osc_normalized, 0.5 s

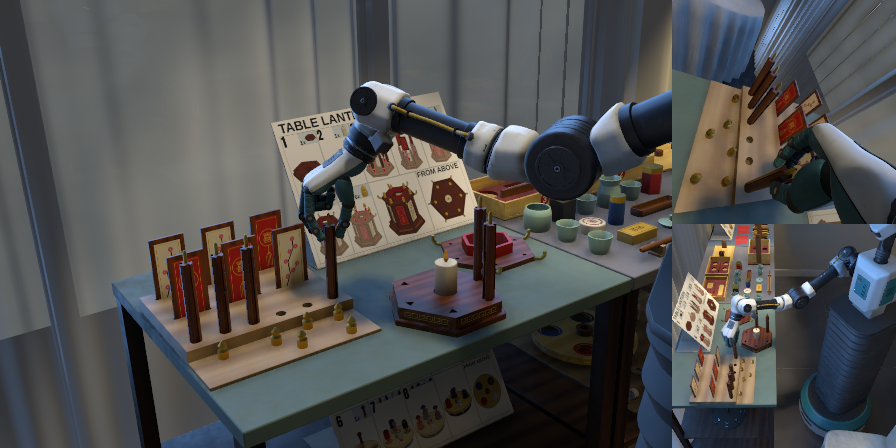R 680 -224 147, 0 0 -100, 86 51 0, 16, tips 15 30 125, 23 61 126, 7 60 126, -10 41 66, -22 40 59. Base. Camera 77 799 611, 47 -81 -36, -87 -48 -5

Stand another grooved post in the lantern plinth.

[0.003, -0.004, 0.137, 0.000, 0.000, 0.000, 0.99, 0.006, 0.025, -0.011, 0.001, -0.019, -0.006, 0.000, -0.010, -0.005, 0.005, 0.000, -0.025, 0.006, 0.000, -0.020, 0.000, 0.000, 0.000]
